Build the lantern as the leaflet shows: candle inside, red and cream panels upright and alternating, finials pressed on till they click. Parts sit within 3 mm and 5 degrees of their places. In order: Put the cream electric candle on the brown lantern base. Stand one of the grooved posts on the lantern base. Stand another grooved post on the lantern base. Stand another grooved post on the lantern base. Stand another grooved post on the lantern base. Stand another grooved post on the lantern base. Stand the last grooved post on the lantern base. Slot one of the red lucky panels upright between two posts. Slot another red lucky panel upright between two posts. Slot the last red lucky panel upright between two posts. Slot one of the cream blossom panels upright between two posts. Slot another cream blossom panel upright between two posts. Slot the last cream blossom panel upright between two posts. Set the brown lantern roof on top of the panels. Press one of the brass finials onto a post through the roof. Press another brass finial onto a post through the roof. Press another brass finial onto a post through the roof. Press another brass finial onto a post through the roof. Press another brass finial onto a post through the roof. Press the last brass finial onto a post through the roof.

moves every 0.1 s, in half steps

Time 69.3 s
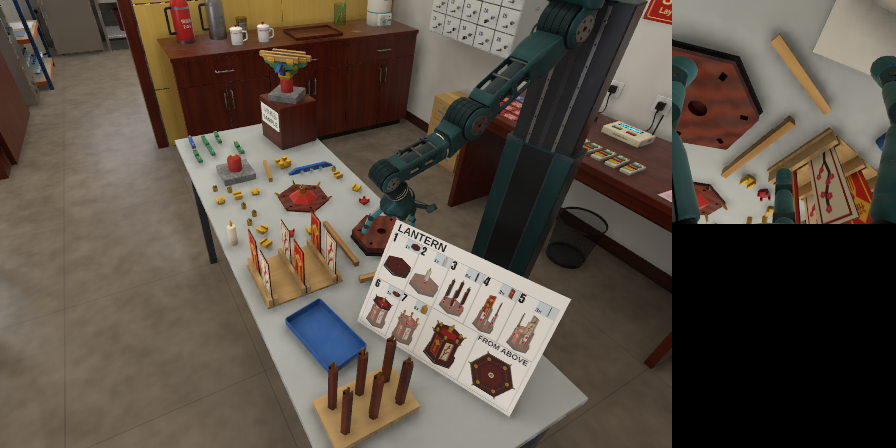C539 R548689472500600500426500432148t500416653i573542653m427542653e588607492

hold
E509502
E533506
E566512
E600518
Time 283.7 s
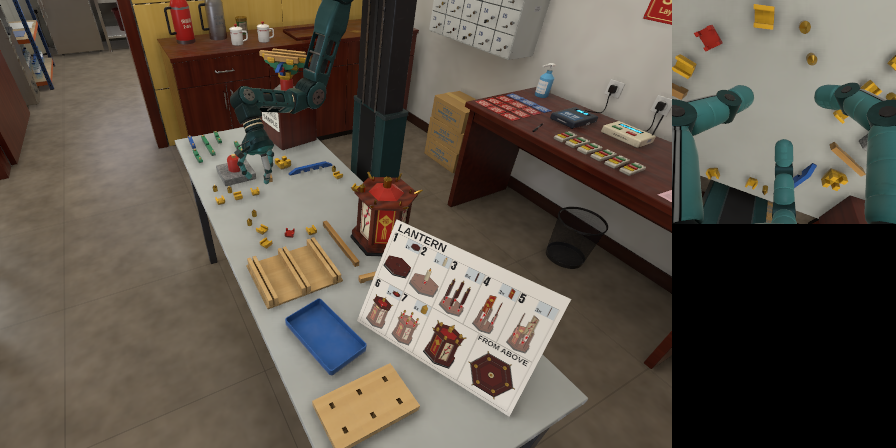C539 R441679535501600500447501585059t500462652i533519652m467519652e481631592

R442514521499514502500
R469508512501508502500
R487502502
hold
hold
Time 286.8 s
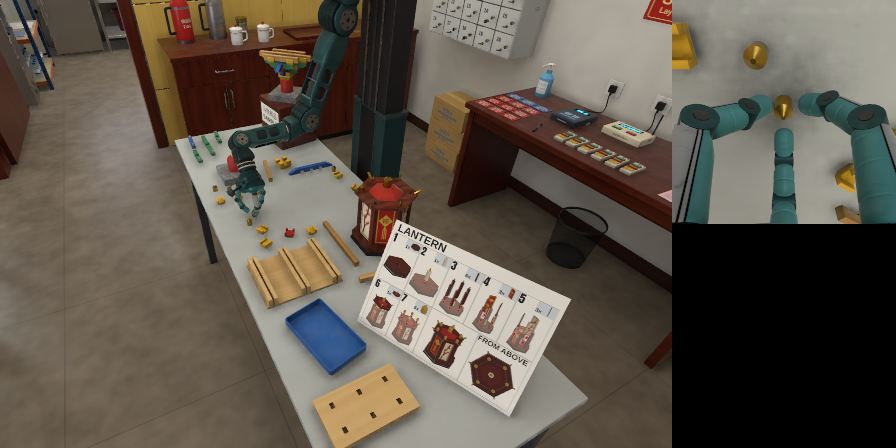C539 R433718539500600500454500589024t500481653i518510653m481511653e478654593

R500512500t500505500i495497500m509495500
R500504500t500502500i495497500m505497500
Rt500506497i492496496m507496496
Rt500515492i482489488m517490488
Rt500521488i474485481m525486482
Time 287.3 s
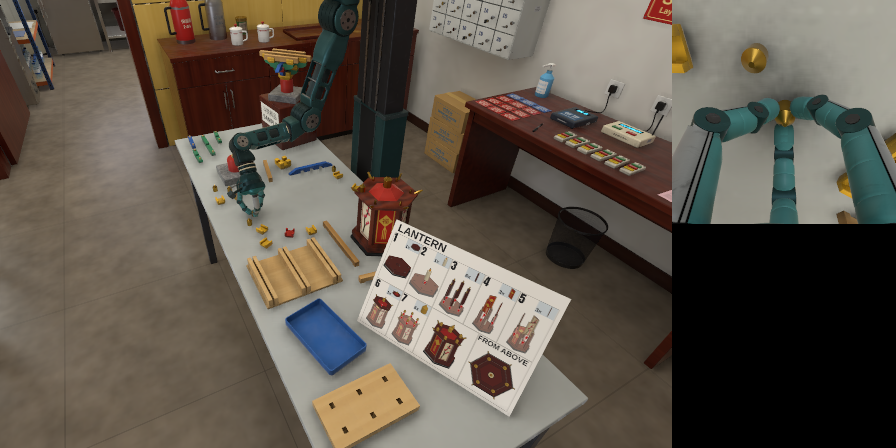C539 R433720539500600499454500589012t500487652i513507653m487508653e477654593

Rt500519489i476486483m523487484
Rt500520488i474485481m525485482
Rt500521487i473484479m527485480
Ri472484479
Rt500522487i472483478m528484479
Rm528484478
Rm529483478
hold
R500498500i471483477
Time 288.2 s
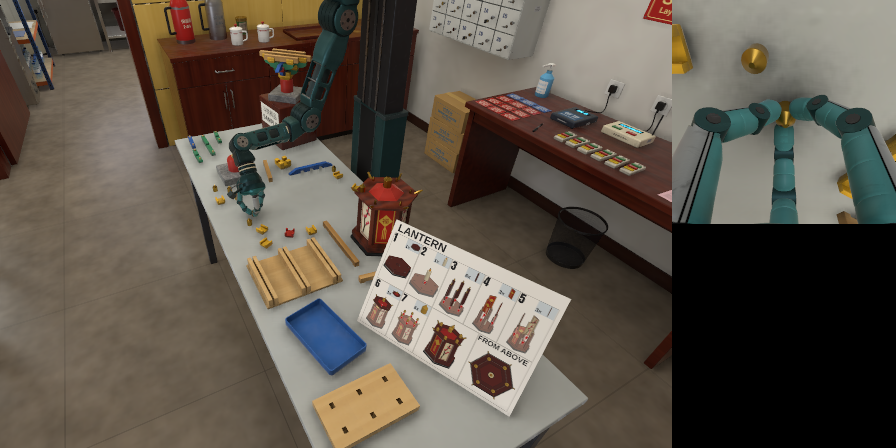C539 R433720539500600499454500589011t500488651i512507652m487508652e478654593

R500486500
R502466499
R516440488500498500500
R536422477502494499500
R563418462502492499500
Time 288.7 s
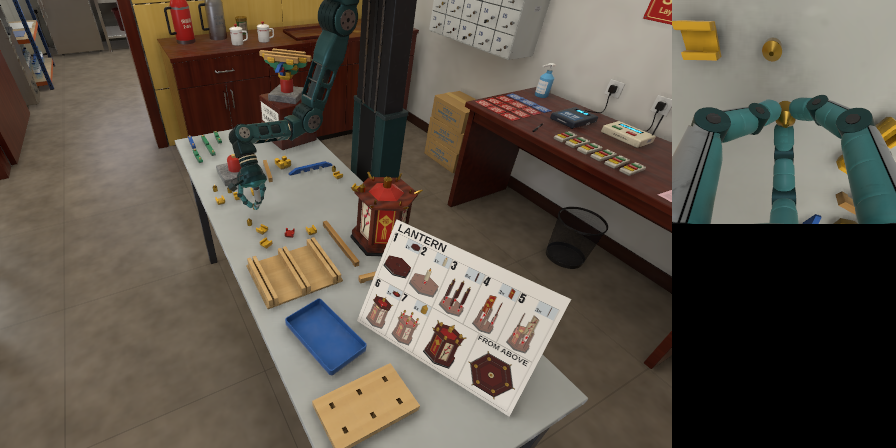C539 R436709537500600500452500588011t500488651i512507652m487508652e479654593

R587424450502490499500
R603436440502490499500
R607444440501490498500
R611448441501490498500
R610446443501490498500
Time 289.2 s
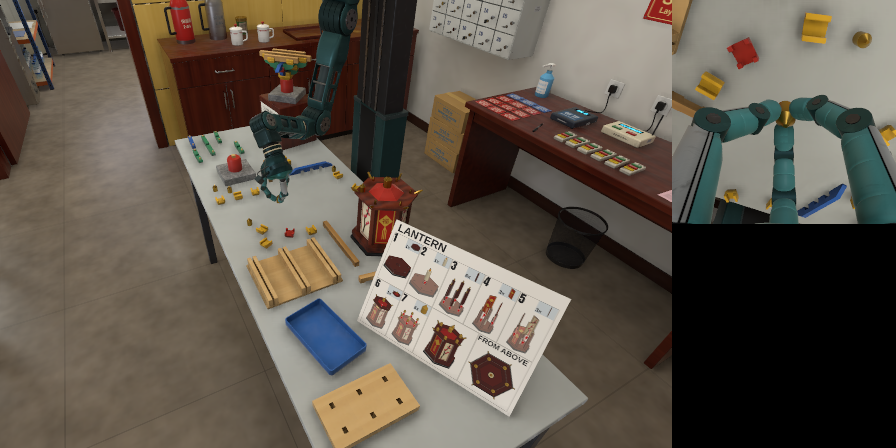C539 R461692522500600501444499583011t500488651i512507652m487508652e487655588

R610444443501490498500
R610446443499492498500
R610446445498492499500
R610446445498492499500
R611444447500492500500
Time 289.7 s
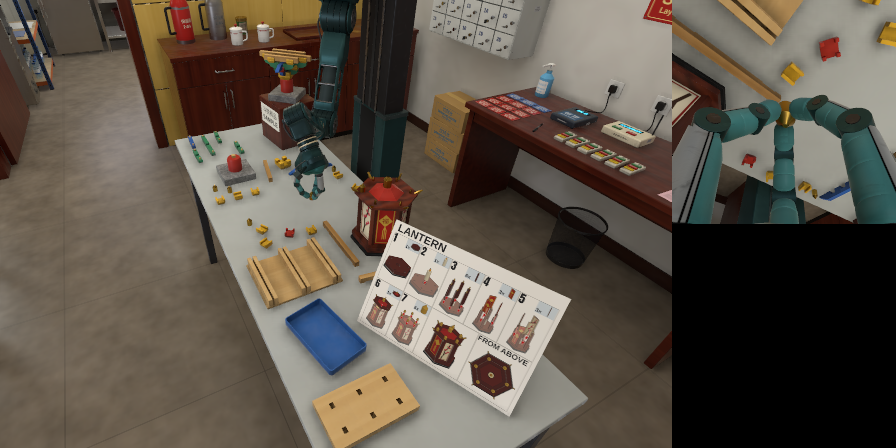C539 R490678508500600501438499579011t500488651i512507652m487508652e495652577

R613444448501492498500
R615448455499492498500
R618454459498494499500
R618460468498494499500
R614466475498494499500
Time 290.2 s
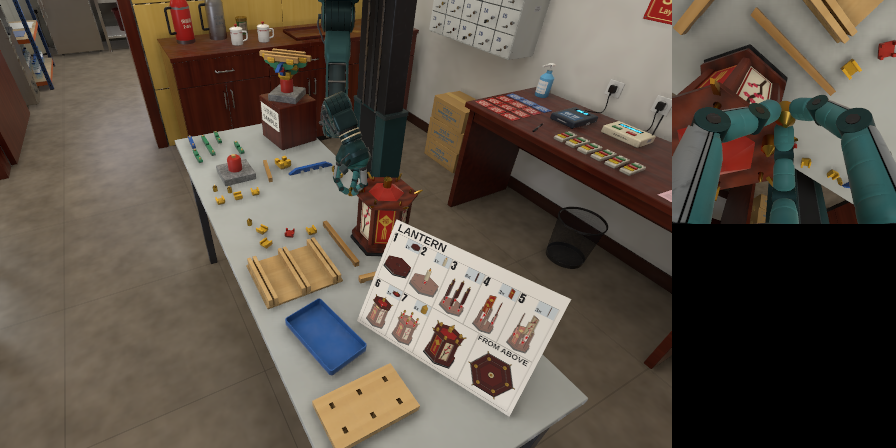C539 R520666496500600501433499575011t500488651i512507652m487508652e506645564

R595478482498494499500
R568492489
R535506494
R513516498498500499500
R502514501
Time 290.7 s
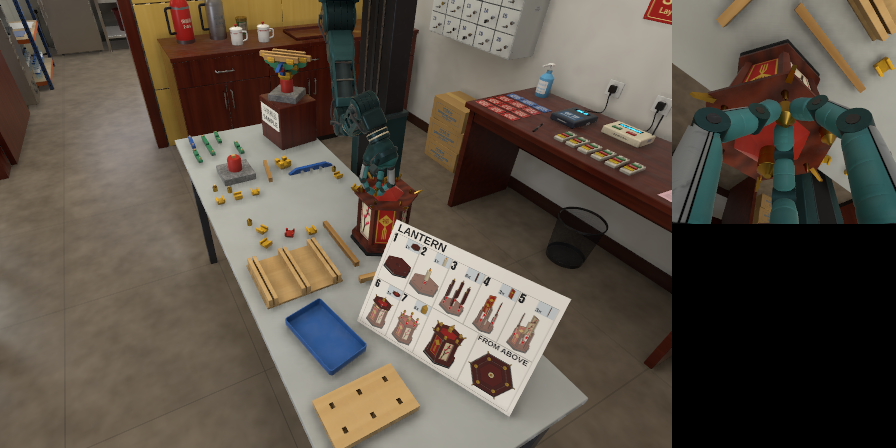C539 R535665493500600500431500573011t500488651i512507652m487508652e514643561

hold
hold
R500500500
R498504499499500498500
R498508499497500497500
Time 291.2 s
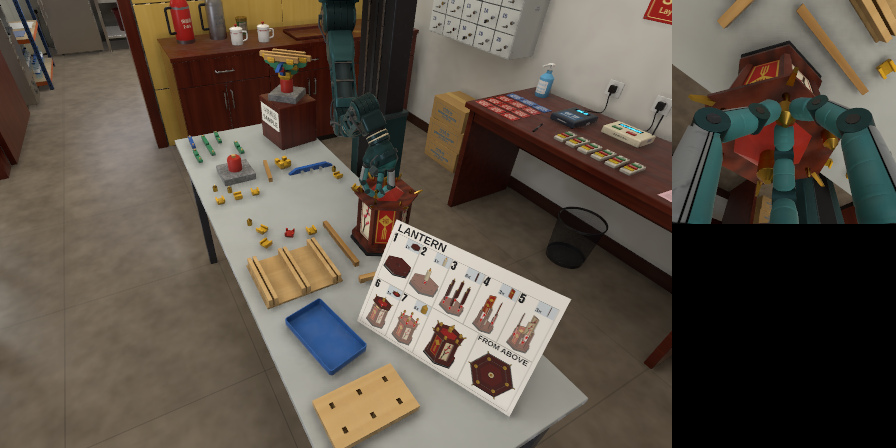C539 R535666493501600499431501573011t500488651i512507652m487508652e514643562

R498510499
R500512500
R500512500
R500512500
R500512500
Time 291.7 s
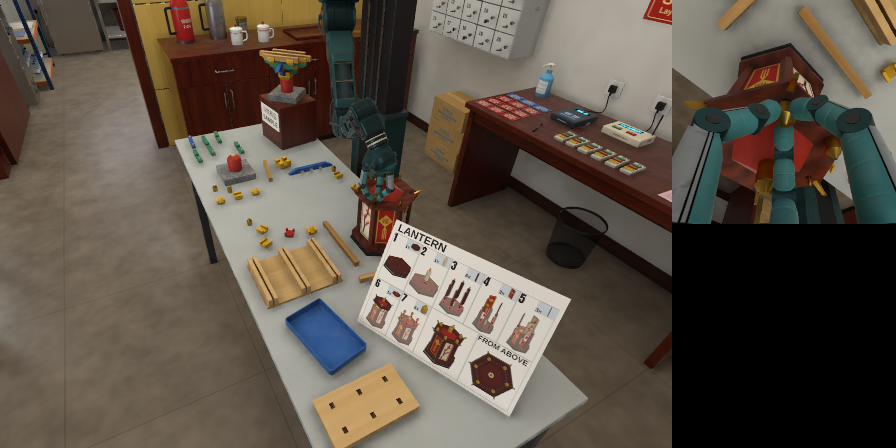C539 R535669493501600498431502573011t500488651i512507652m487508652e513644563

R500512500
R500512500
R500512500
R500512500
R499510502
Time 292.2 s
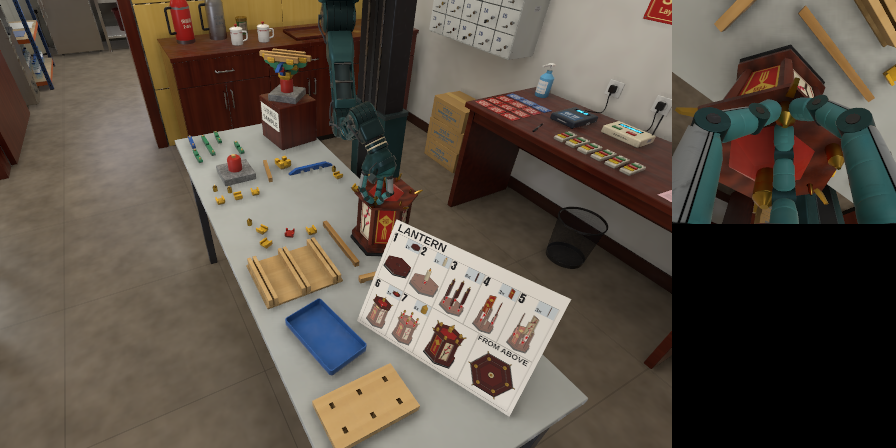C539 R535672493501600498431502573011t500488651i512507652m487508652e513645565

R499512504
R499516504t500521488m530483477
R499518502
R499520502
R499522504t500522487i470483476m530483476
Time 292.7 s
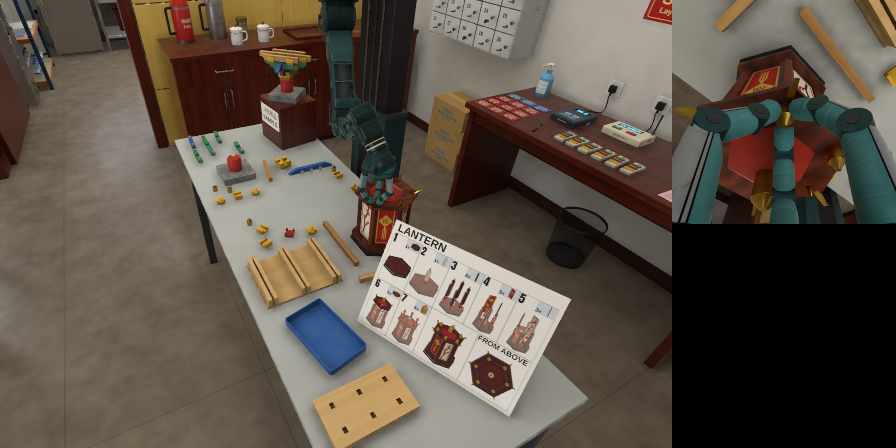C539 R535672494501600497431503573011t500488651i512507652m487508652e513646565

hold
hold
R499518502t500522486i472484478m528484479
R501508498t500511494i485491491m514492492
R500500494t500499500i499500500m501500500
R500498492i501500500m499500500
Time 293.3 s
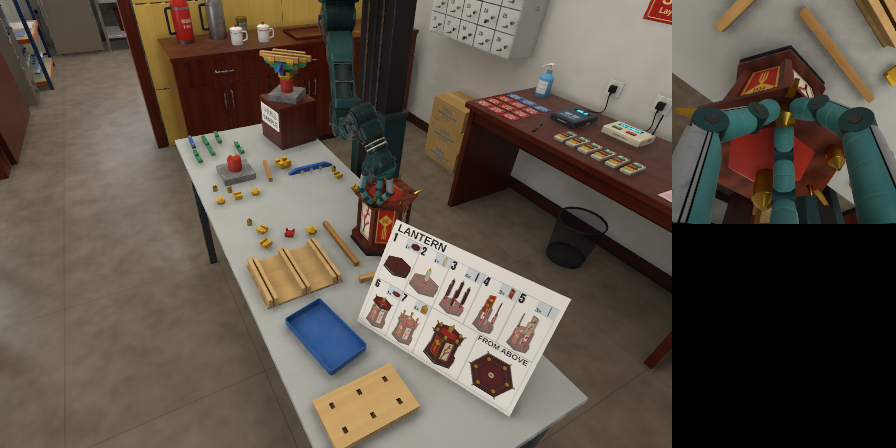C539 R535672493501600498431502573014t500486652i514508652m486508652e513645565

R501496496t500499500i501501500m499500500
R500484500t500498500m499501500
R498468501t500497500i502501500m498501500
R493458502t500490500i507504499m492504499
R485458508502502501500t500485500i512507500m488507500
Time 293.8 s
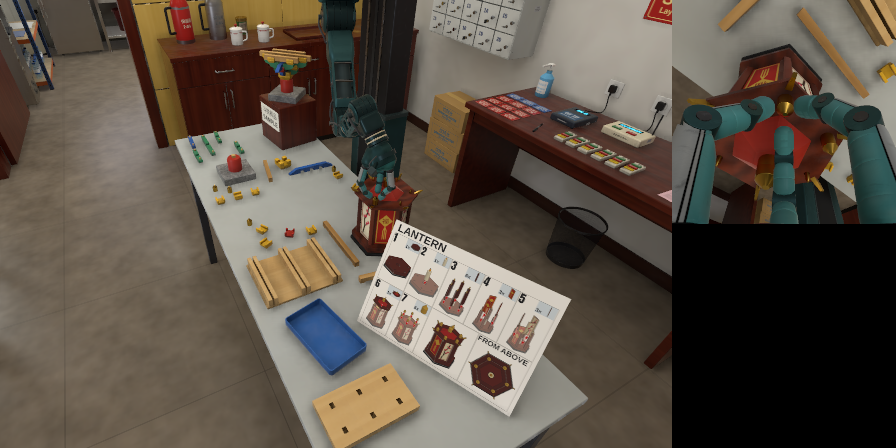C539 R534665493501600498431502573026t500479652i518510652m480511652e513644562

R456466521504510499500t500482500i515509500m485509500
R427474537505518497500t500486501i513507501
R401490552505524497500
R388506561504526499500
R385524564504528501500
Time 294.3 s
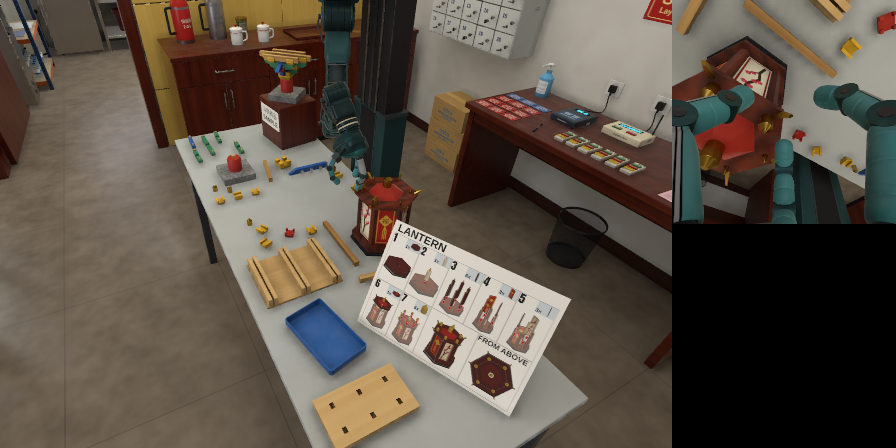C539 R513662505503600501446501584058t500462653i532519653m467519652e504647567

R386534563504528501500
R388542561504530501500
R390544562501530502500
R392546564501530502500
R392544564501530502500
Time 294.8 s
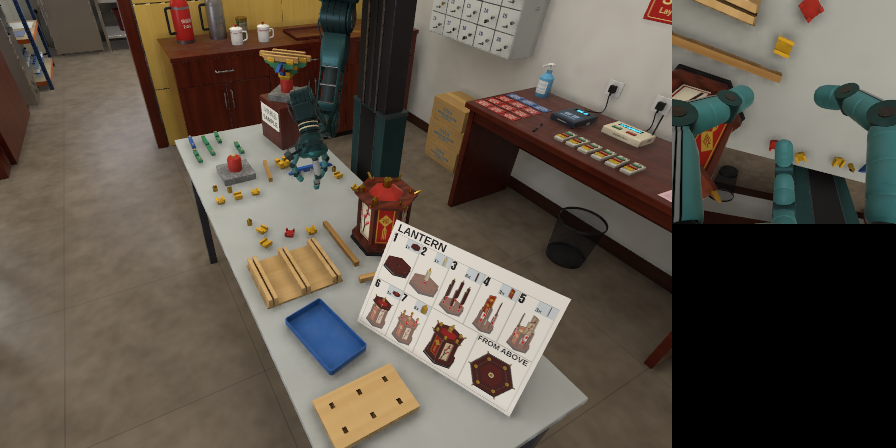C539 R484673521503600502470499595059t500462653i533519653m467519652e496655584

R391544566501532502500
R391544566501532502500
R394544565501532502500
R394544565501532502500
R393544567501532502500
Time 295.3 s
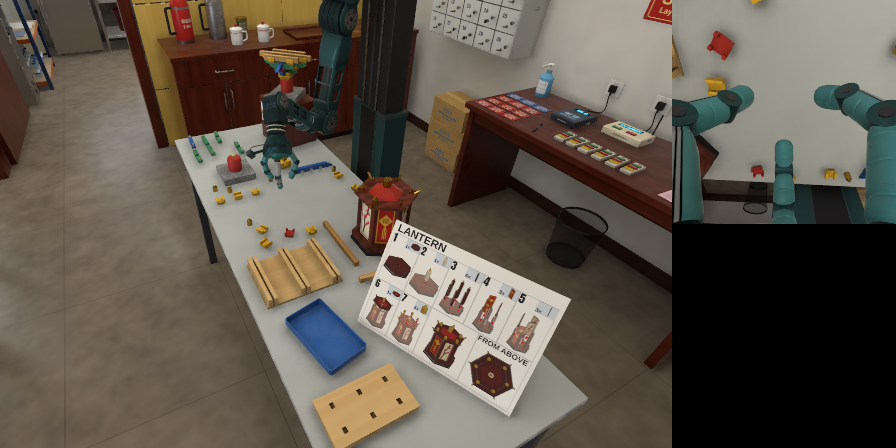C539 R457684538503600501498499600059t500462653i533519653m467519652e493658597

R392544571501532502500
R392542571501534504500
R392542569501534504500
R394542569501532502500
R394540569499532502500
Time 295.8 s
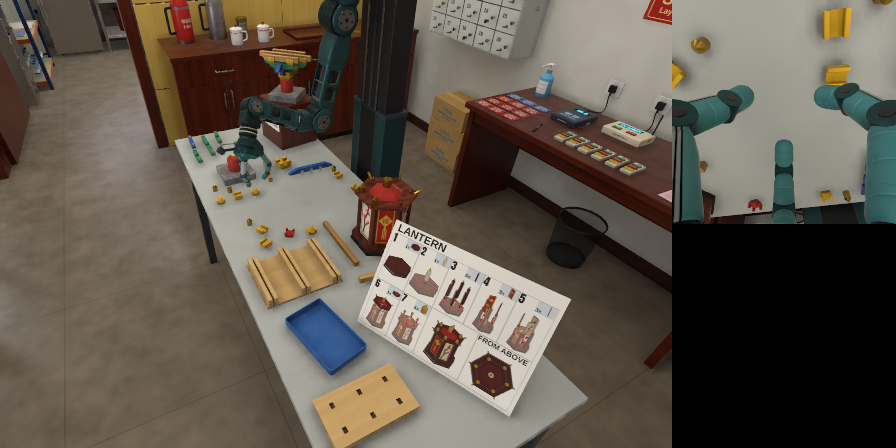C539 R429695556503600501527498596059t500462653i533519653m467519652e488658603

R394540571499532504500
R396540572501532504500
R406536566501528504500
R421528556499524504500
R445520538499518504500
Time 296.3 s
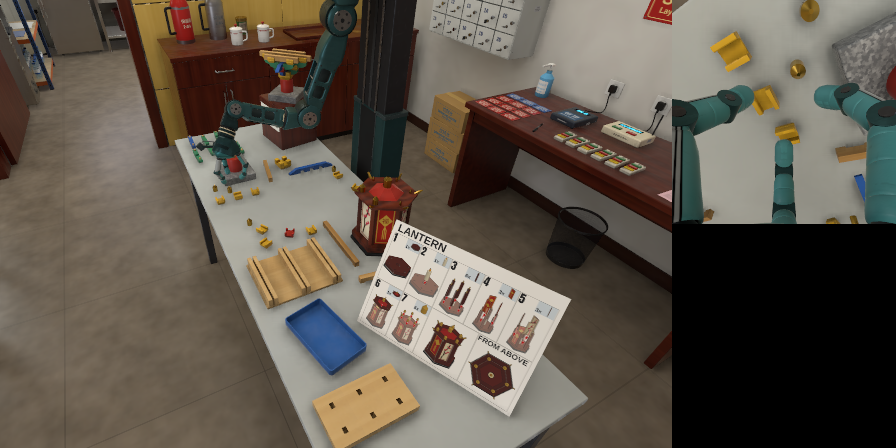C539 R406704573501600499551500586059t500462653i533519653m467519652e478656605

R464512523501510502500
R483504510501504502500
hold
hold
hold
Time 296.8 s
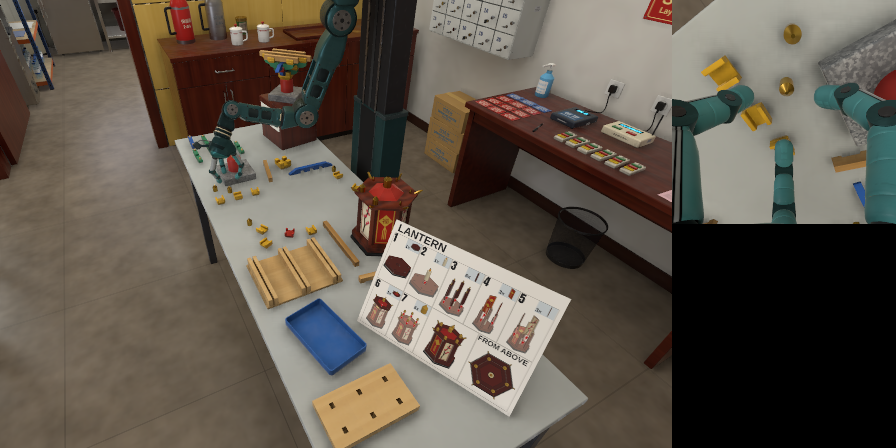C539 R403705575500600500553500585059t500462653i533519653m467519652e476655605

hold
hold
R502502499
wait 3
R499510502t500506500i495497500m504498501
R499526504t500512500i490494500m509495501
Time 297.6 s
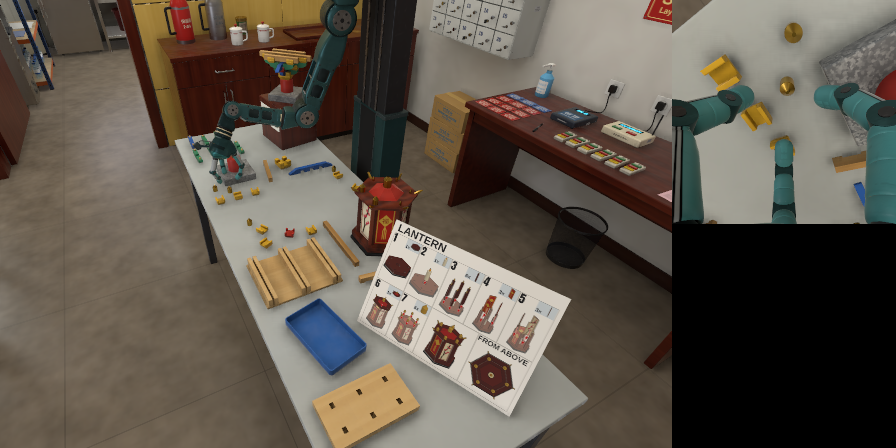C539 R403706575500600500553500585057t500464653i532518653m468519652e476655605

R499548504t500513500i489494500m510494500
R499562504t500513500i489494500m511494500
R499556502t500513500i489494500m511493500
R500538500t500512500i489494500m511494500
R500520500t500506499i495497499m510494499
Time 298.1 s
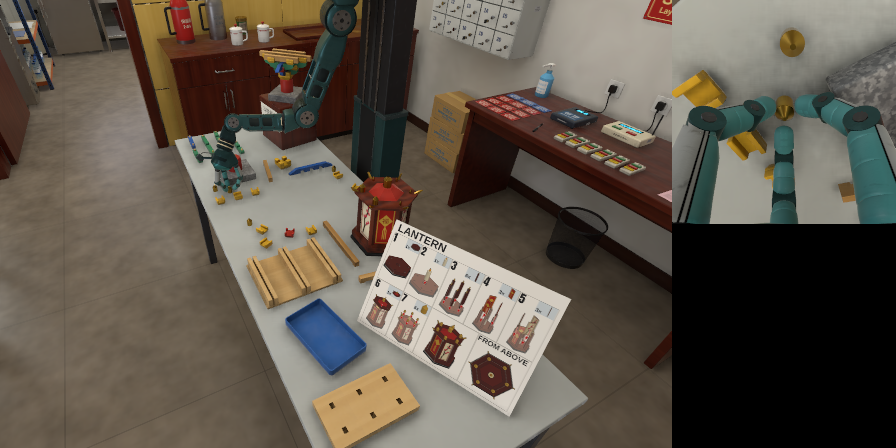C539 R403718575500600500553500585018t500485653i516509653m484509653e476655606

R500510500t500504499i494497499m506497499
R500506500t500506498i493496497m506496497
Rt500514493i483490490m516491490
Rt500521488i474485482m526485482
Rt500519489i475486483m524486483
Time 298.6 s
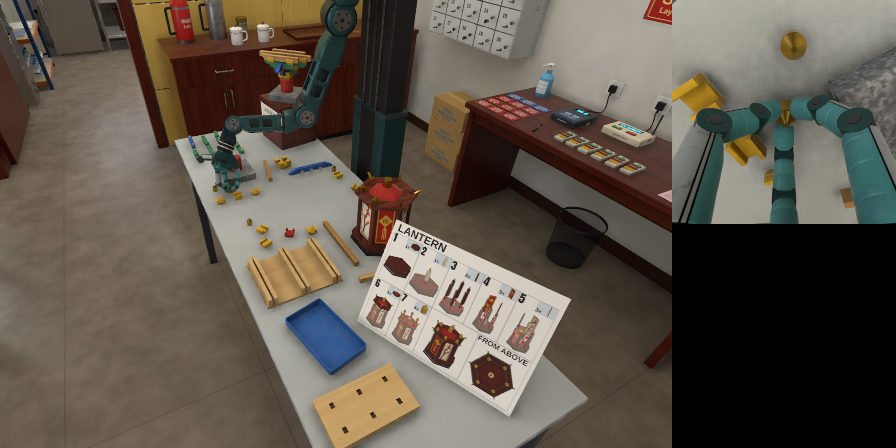C539 R403720575500600500553500585011t500489652i513507652m487508653e476655606

Rt500517490i477487484m523487484
hold
hold
Rt500518490i476486484m524486484
Ri476486483m525486483
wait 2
R502486501
R504468499
R512442493500496500500
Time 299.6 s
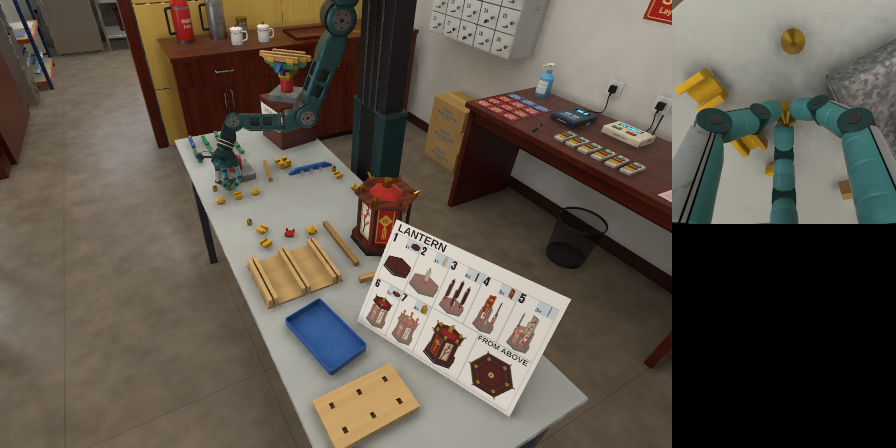C539 R403716575500600500553500585011t500489652i513507652m487508652e477655606

R532426484501490498500
R561422470502480499500
R590434457502472499500
R608448450501468498500
R618458447501466498500
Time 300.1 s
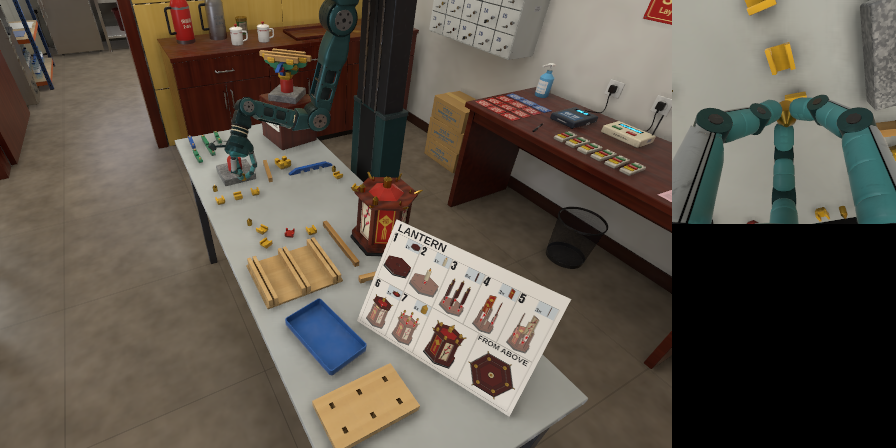C539 R423699566500600501534499594011t500489652i513507652m487508652e487658606

R620462447501466498500
R621462448501466498500
R621460448501464498500
R621458450501464498500
R623458450499464496500
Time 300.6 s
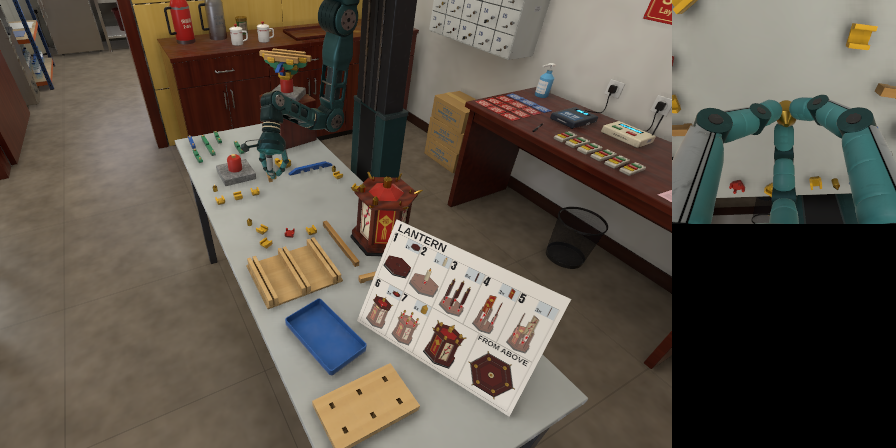C539 R454688553499600502504498600011t500489652i513507652m487508652e499660608

R623460450499464496500
R622460452499464496500
R624460455499464498500
R624458455499464498500
R624458453499464498500
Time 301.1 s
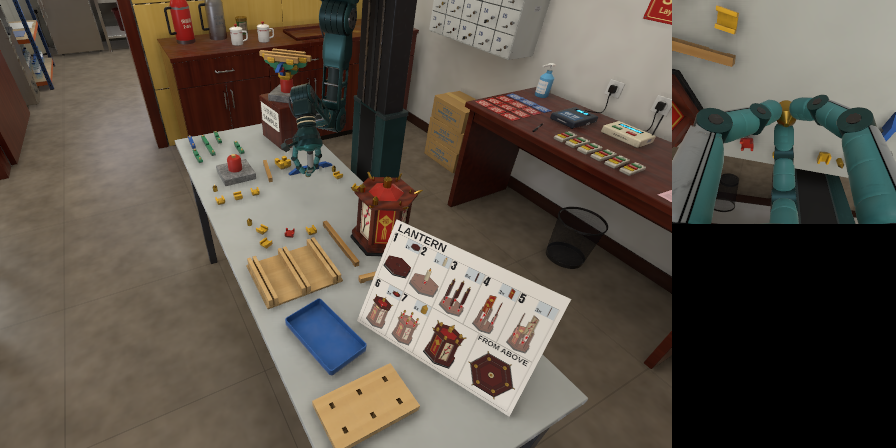C539 R485678541499600501472499596011t500489652i513507652m487508652e502660606

R624456453499464496500
R626458455499464496500
R625456457499464498500
R626458460499464498500
R623458463499468498500
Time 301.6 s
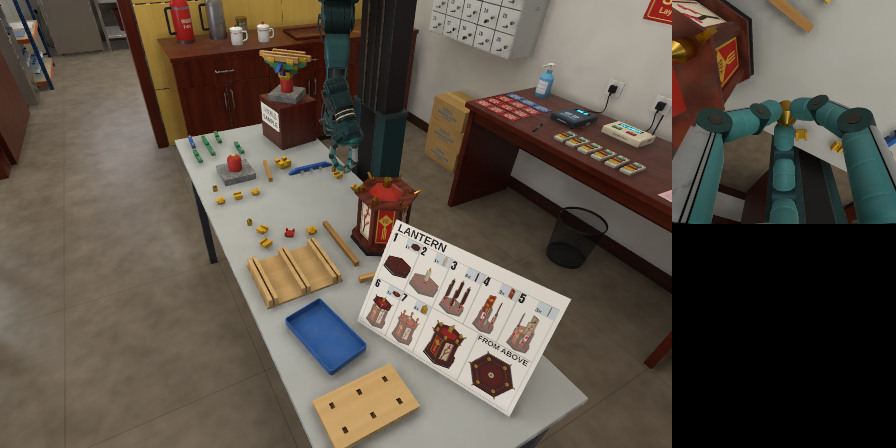C539 R517667531500600500444500583011t500489652i513507652m487508652e505658592

R618464468499470498500
R597476474499476498500i475487484m525487483
R574490482499482498500i475487484m525487483
R544504492501490498500i475487484m525487483
R520514497i475487483m525487482
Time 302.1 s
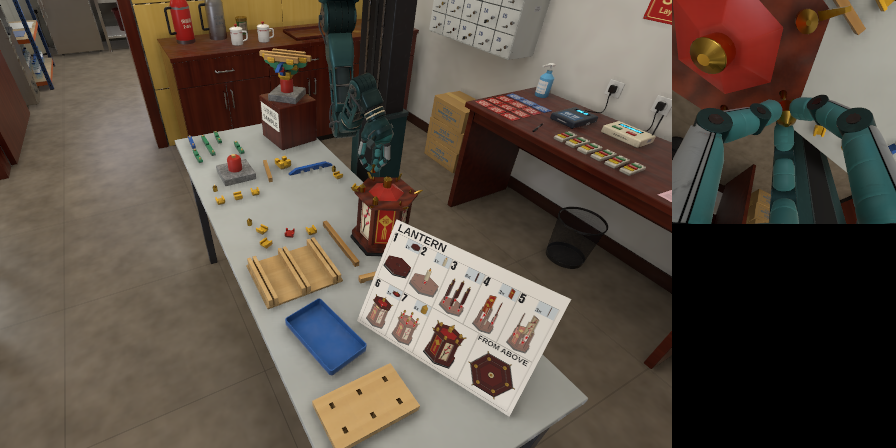C539 R536664526500600500431500573011t500489652i513507652m487508652e512654582

R504512499i475487484m525487483
R500506500498500499500i475487484m525487483
Ri475487484m525487483
Ri475487484m525487483
Ri475487484m525487483
R500504500502500501500t500517491i475487484m525487483
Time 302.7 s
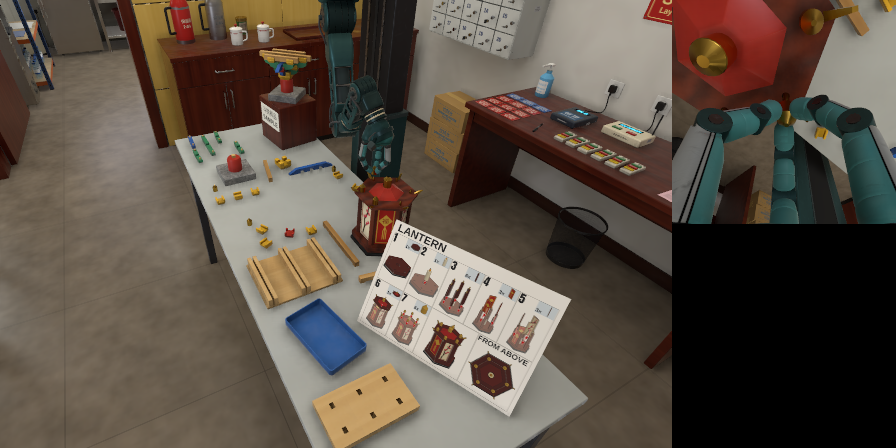C539 R536665526500600499431501573011t500489652i513507652m487508652e512655583

R502508499501500502500i475487484m525487483
R502510499i475487484m525487483
R500510500i476488484m525488483
R500510500i476488484m525488483
R500512500i476488485m524488484
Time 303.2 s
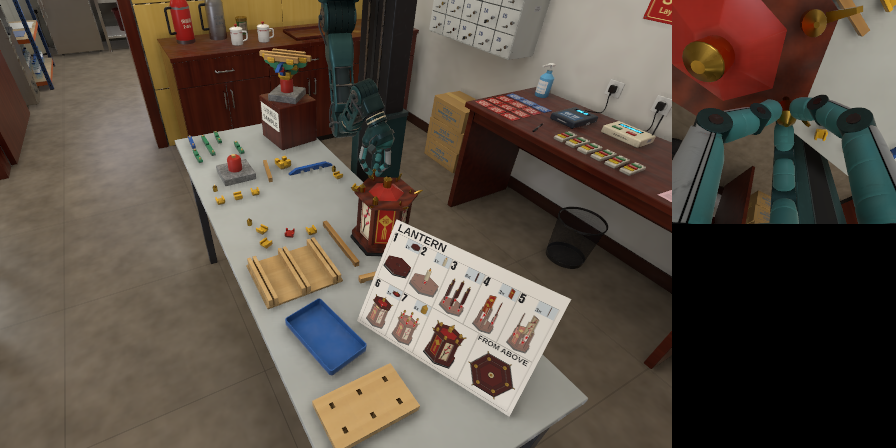C539 R536667526499600500431499573011t500489652i513507652m487508652e512655584

R500512500t500516491i476488485m524488484
R499512502i476488485m524488484
R500510500i476488485m524488484
R500512500i476488485m524488484
R500512500i476488485m525488484
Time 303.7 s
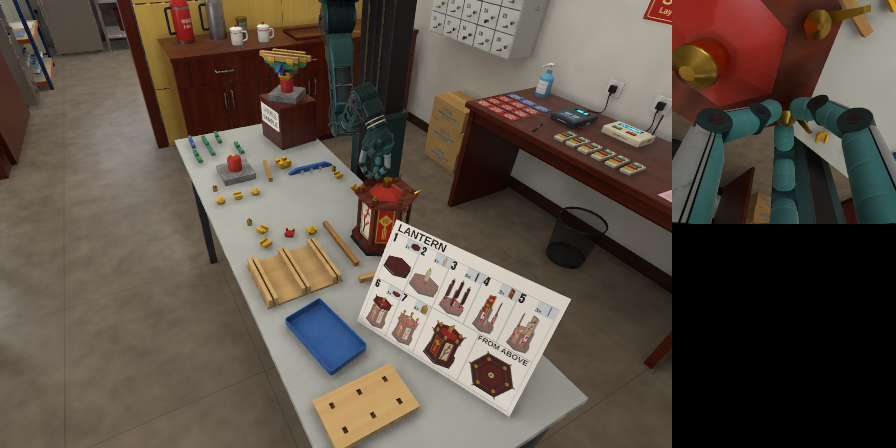C539 R536670526499600500431500573011t500489652i513507652m487508652e512656586

R499510502i476488485m525488484
R500508500i476488484m525488484
R499510502i476488484m525488484
R499514502i476488485m525488484
R499516502t500517491i475488484m525488483
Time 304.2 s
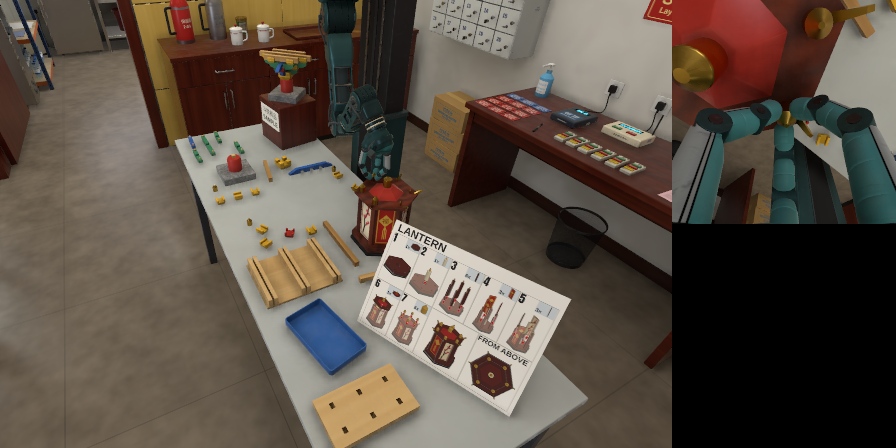C539 R536671526500600499431500573011t500489652i513507652m487508652e511656588

R499516502i475488484m526488483
Rt500517490i475488483m526488482
Ri475487483m526488482
Rt500518490i474487483m526487482
Rt500519489i472486481m529486480
R500510500t500512494i482491490m518491490
R501504498t500502499i497498499m503498499
R501498496t500499500i501500500m499500500
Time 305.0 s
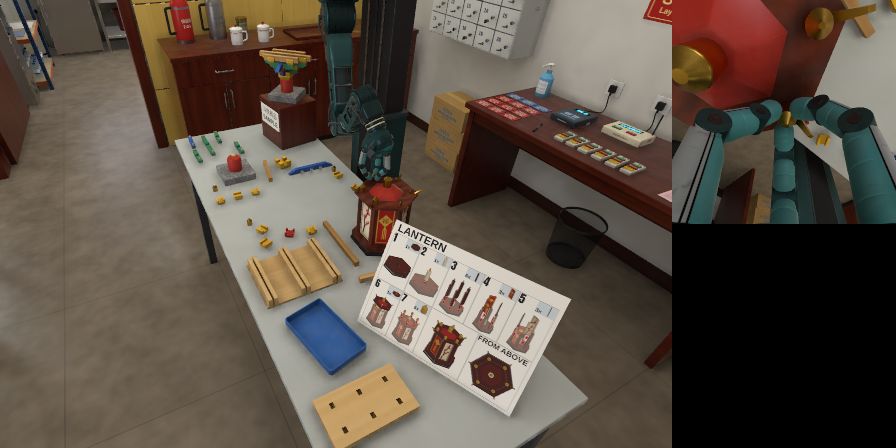C539 R536672526499600499431500573012t500488652i513508652m486508652e511656587

R501498496502500501500t500499500i501501500m499501500
R501492496t500498499i501501499m499501499
R500476500t500498499i501501499m499501499
R498464501t500491500i506504500m494503500
R489460501500502500500t500486501i511506500m489506500
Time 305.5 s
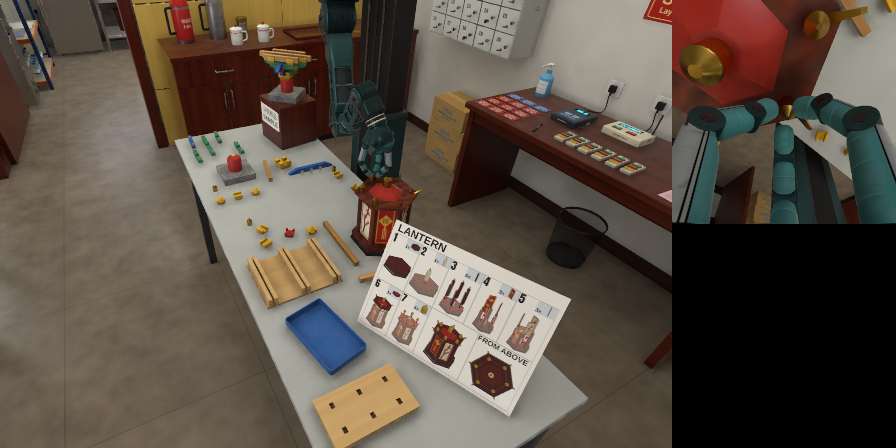C539 R536667525499600500431499573020t500484651i516509652m483510652e512655584

R470466504500506500500t500482501i514508501m486508501
R435482508502512499500t500484500i513508500m486508500
R403504511502516499500m492505500
R380526513501522498500t500495500
R370542510500526500500i502501500
